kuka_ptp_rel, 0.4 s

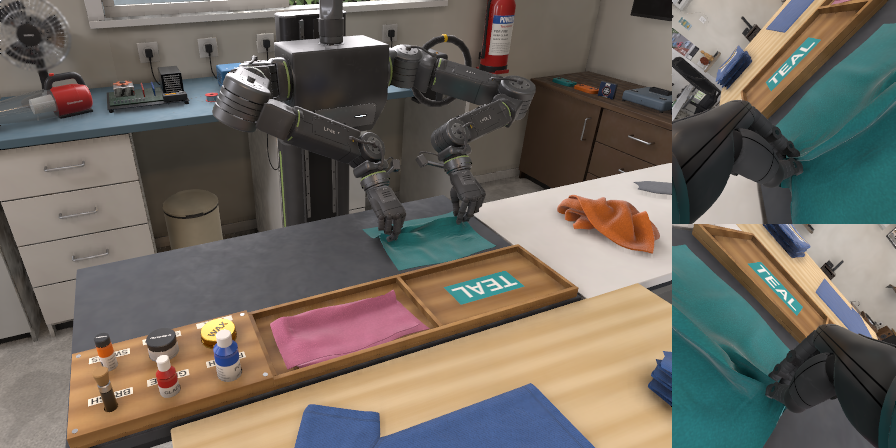R joints 100 24 -120 117 41 -67 106, 494 -32 31, 7 1 -100, 99 9 7, 0, tips 14 25 104, 19 37 104, 5 35 104, -8 36 47, -18 35 42. L joints 72 53 -90 125 32 -73 78, 491 151 31, 8 0 -100, -100 5 -8, 0, tips 14 -24 104, 19 -35 103, 4 -31 101, -8 -36 47, -18 -35 43. Torso joints 639. Base. Camera 1355 -514 618, -81 32 -49, 38 93 -1

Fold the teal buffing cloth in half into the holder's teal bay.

R: PTP_REL {A1 3.47, A2 0.82, A3 1.53, A4 1.31, A5 4.23, A6 -0.42, A7 -1.89}
R: SET_thumb({thumb_x -0.5, thumb_y -1.1, thumb_z 0.6})
R: SET_index({index_x 0.0, index_y 0.8, index_z 1.1})
R: SET_middle({middle_x 0.1, middle_y 0.6, middle_z 1.1})
L: PTP_REL {A1 4.94, A2 0.47, A3 -0.38, A4 1.35, A5 4.63, A6 -1.39, A7 -0.39}
L: SET_thumb({thumb_x 0.0, thumb_y 1.2, thumb_z 1.1})
L: SET_index({index_x 0.2, index_y -1.1, index_z 0.1})
L: SET_middle({middle_x 0.1, middle_y -0.4, middle_z 1.1})
